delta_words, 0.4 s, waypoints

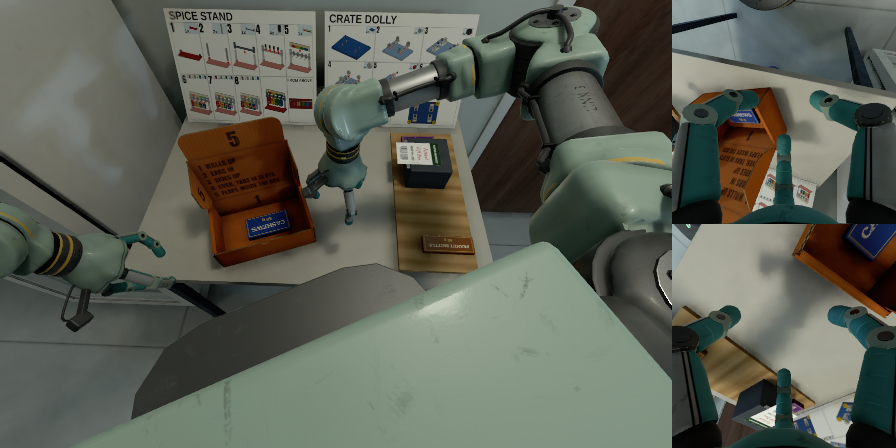R 12 546 374, -1 100 0, -29 0 96, 98, tips 0 -57 146, 49 29 146, -49 29 147. L -345 533 195, 29 94 18, -79 34 -51, 60, tips 0 38 147, 33 -19 147, -33 -19 147. Base. Head -23 60. Camera 674, 0 87 49, 100 0 0

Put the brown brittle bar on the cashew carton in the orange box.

R right 177 up 9 near 11 cw 9t500500500i500500500m499500500 L right 1 tipaway 0 open 1t500500500i500500500m500499500 B500500500 E501500
